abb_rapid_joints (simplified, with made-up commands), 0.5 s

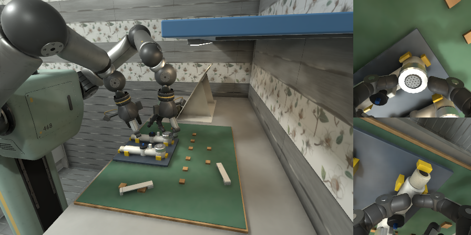R joints 128 0 -97 116 -66 14 90, 385 110 49, 24 14 -96, -50 87 0, 0, tips 0 -11 128, 23 98 133, 0 7 128, -23 96 135. L joints 131 21 -119 103 -71 35 -53, 505 111 59, -2 2 -100, 76 -65 -3, 35, tips 0 28 129, 23 -101 131, 0 -24 130, -23 -100 131. Torso joints 552. Base. Camera 684 -533 397, -20 91 -37, 98 20 -2
T_ROB_R: MoveAbsJ [127.6,0.2,-97.3,116.4,-65.6,14.2,90.3], v10, fine, tool0;
T_ROB_R: g_MoveTo 0.2;
T_ROB_R: Set_thumb [0.0,-10.7,128.0];
T_ROB_R: Set_index [23.0,98.4,133.0];
T_ROB_R: Set_middle [0.0,7.2,128.3];
T_ROB_R: Set_ring [-23.0,96.3,134.6];
T_ROB_L: MoveAbsJ [130.9,20.9,-119.1,103.0,-70.9,34.8,-52.9], v10, fine, tool0;
T_ROB_L: g_MoveTo 34.5;
T_ROB_L: Set_thumb [0.0,27.8,128.8];
T_ROB_L: Set_index [23.0,-100.6,130.8];
T_ROB_L: Set_middle [0.0,-24.4,130.3];
T_ROB_L: Set_ring [-23.0,-100.4,131.2];
Set_torso [551.9];
Set_base [0.0,0.0,0.0];

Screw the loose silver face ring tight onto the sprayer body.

T_ROB_R: MoveAbsJ [127.5,0.1,-97.4,116.3,-65.5,14.1,90.3], v10, fine, tool0;
T_ROB_R: g_MoveTo 2.0;
T_ROB_R: Set_thumb [0.0,-10.0,128.1];
T_ROB_R: Set_index [23.0,100.8,130.8];
T_ROB_R: Set_middle [0.0,8.7,129.7];
T_ROB_R: Set_ring [-23.0,99.9,131.5];
T_ROB_L: MoveAbsJ [135.8,18.8,-125.3,105.6,-63.4,35.6,-101.6], v50, fine, tool0;
T_ROB_L: g_MoveTo 17.5;
T_ROB_L: Set_thumb [0.0,23.8,127.8];
T_ROB_L: Set_index [23.0,-91.8,138.0];
T_ROB_L: Set_middle [0.0,-19.4,128.3];
T_ROB_L: Set_ring [-23.0,-91.5,138.4];
Set_base [0.1,0.1,0.0];
